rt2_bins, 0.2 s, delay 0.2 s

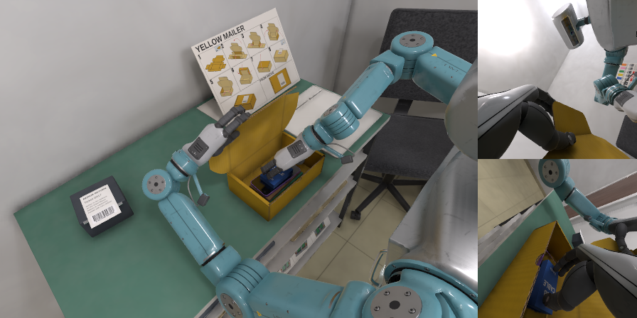R 496 -8 859, 42 -7 -91, 29 95 6, 45, tips 13 17 124, 21 77 125, 4 77 125. L 560 74 1043, 12 -98 -18, 38 21 -90, 50, tips 20 -16 125, 20 -83 125, 4 -80 125. Base. Camera 179 416 1471, 52 -45 -73, -70 -71 -6

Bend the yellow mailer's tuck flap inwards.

0 128 128 128 128 128 128 135 129 128 128 128 128 128 128 128 128 127 128 109 131 116 125 114 127 129 128 128 128 128 128 128 128 128 128 128
